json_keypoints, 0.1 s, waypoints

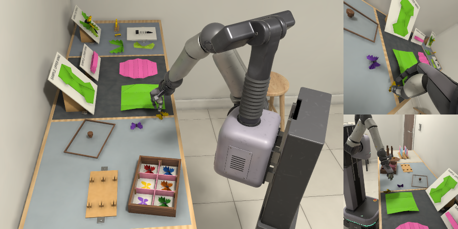R 455 -225 87, -6 3 -100, 88 -47 -7, 6, tips 13 26 104, 13 52 105, 6 37 62, -8 34 55. Base. Camera -53 826 982, 30 -72 -62, -91 -41 3
{"arm": {"points": [462.4, -229.0, 207.1, 443.4, -219.3, 88.3, 466.3, -231.5, 86.5], "thumb": [12.8, 25.9, 104.4], "index": [13.2, 52.3, 105.3], "middle": [5.6, 36.7, 62.4], "ring": [-8.3, 33.9, 55.2]}, "base": [0.0, 0.0, 0.000]}

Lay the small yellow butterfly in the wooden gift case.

{"arm": {"points": [463.5, -239.9, 207.4, 443.1, -229.5, 88.7, 468.9, -243.1, 86.7], "thumb": [12.8, 22.9, 104.4], "index": [13.2, 56.3, 105.3], "middle": [5.6, 36.7, 61.5], "ring": [-8.3, 33.9, 55.3]}, "base": [0.8, -0.4, -0.001]}
